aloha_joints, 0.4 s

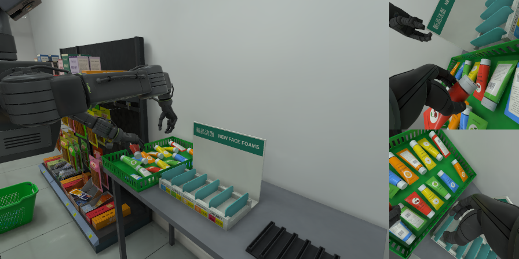R joints 95 -2 -105 50 95 -80 49, 581 36 247, -49 -9 -87, 87 1 -49, 32, tips 13 17 104, 20 62 106, 5 61 105, -8 34 55, -18 33 50. L joints 60 52 -95 122 1 -63 64, 493 150 131, 37 19 -91, -85 46 -25, 33, tips 13 -16 105, 20 -62 105, 6 -62 105, -8 -35 47, -18 -35 43. Torso joints 828. Base. Camera -7 -740 535, 69 67 -28, 70 -71 1
[1.041, 0.905, -1.666, 2.130, 0.011, -1.096, 1.116, 0.41, 0.013, -0.016, 0.105, 0.020, -0.062, 0.105, 0.006, -0.062, 0.105, -0.008, -0.035, 0.047, -0.018, -0.035, 0.043, 1.660, -0.040, -1.839, 0.881, 1.663, -1.392, 0.859, 0.40, 0.013, 0.017, 0.104, 0.020, 0.062, 0.106, 0.005, 0.061, 0.105, -0.008, 0.034, 0.055, -0.018, 0.033, 0.050, 0.828, 0.000, 0.000, 0.000]

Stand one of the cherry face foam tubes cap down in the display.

[1.066, 0.822, -1.738, 2.097, -0.142, -1.033, 0.926, 0.23, 0.015, -0.038, 0.099, 0.019, -0.051, 0.102, 0.005, -0.051, 0.102, -0.008, -0.036, 0.047, -0.018, -0.035, 0.042, 1.645, -0.068, -1.828, 0.828, 1.666, -1.397, 0.834, 0.40, 0.012, 0.016, 0.104, 0.020, 0.062, 0.106, 0.005, 0.061, 0.105, -0.008, 0.034, 0.055, -0.017, 0.032, 0.050, 0.828, 0.000, 0.000, 0.000]
